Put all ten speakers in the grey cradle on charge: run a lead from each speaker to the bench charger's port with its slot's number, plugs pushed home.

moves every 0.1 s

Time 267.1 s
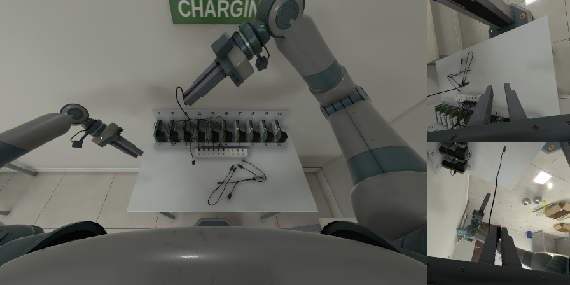C556 R479567329425563479527500404011e597575335 L411649330555582486417555499027e340578263 E500556

hold
hold
hold
hold
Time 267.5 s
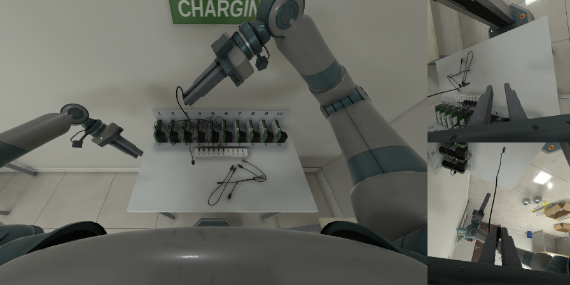C556 R479567329425563479527500404011e597575335 L411649330555582486417555499027e340578263 E500556

hold
hold
hold
hold
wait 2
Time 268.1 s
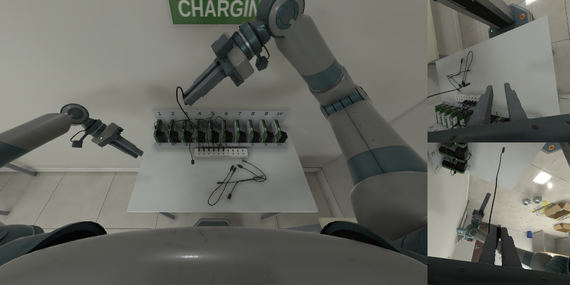C556 R479567329425563479527500404011e597575335 L411649330555582486417555499027e340578263 E500556

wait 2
R502499499
R503499499
R505499500
R508499500
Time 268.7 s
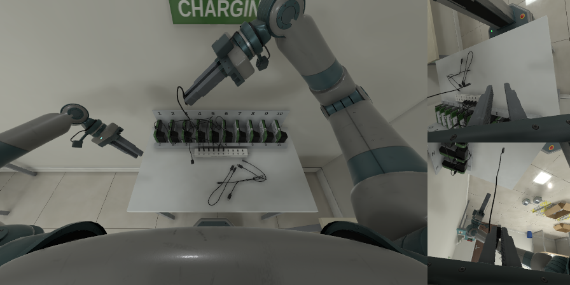C556 R479566329425563479527500404011e597575335 L411649330555582486417555499027e340578263 E500556

R511500501
R514500501
R516502502
R518505503
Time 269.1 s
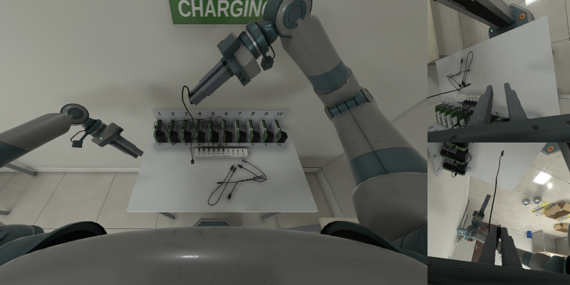C556 R483567330425563479527500404011e600576333 L411649330555582486417555499027e340578263 E500556

R518510503
R518514503
R518520503
R518525502
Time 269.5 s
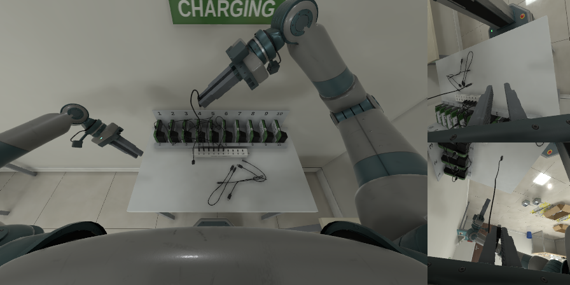C556 R489572332425563479527500404011e606579329 L411649330555582486417555499027e340578263 E500556

R518530503
R517534503
R516538504
R516541505
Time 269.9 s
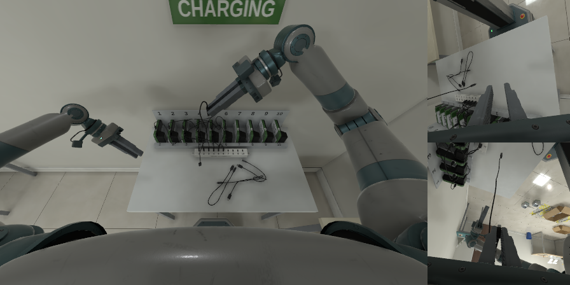C556 R494583334425563479527500404011e612587323 L411649330555582486417555499027e339578263 E500556

R517545510500502500500
R519547516500503500500
R523549524500504501500
R527549530500504501500
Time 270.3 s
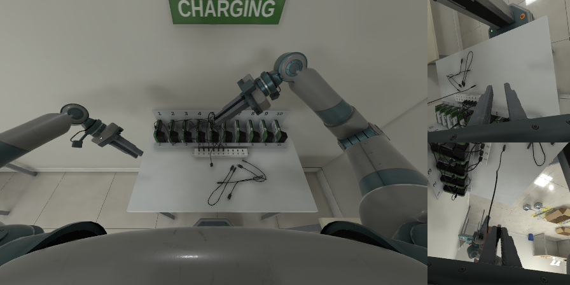C556 R500599339424562480525500403011e617596315 L411649330555582486417555499027e340578263 E500556

R530548534500505501500
R531547536501506501500
R532546537501506501500
R533546538500506501500
